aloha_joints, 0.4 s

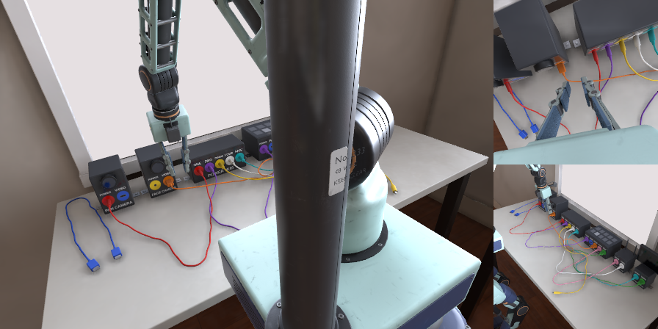R joints -27 31 -13 113 4 23 18, 531 122 901, 25 -2 -97, -8 -100 0, 28. Torso joints 366. Base. Camera -217 245 1303, 79 -36 -50, -46 -88 -10
[-0.471, 0.548, -0.223, 1.965, 0.062, 0.404, 0.319, 0.21, 0.366, 0.000, 0.000, 0.000]

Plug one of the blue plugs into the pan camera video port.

[-0.821, 0.631, -0.483, 1.922, 0.134, 0.500, 0.891, 0.24, 0.366, 0.000, 0.000, 0.000]
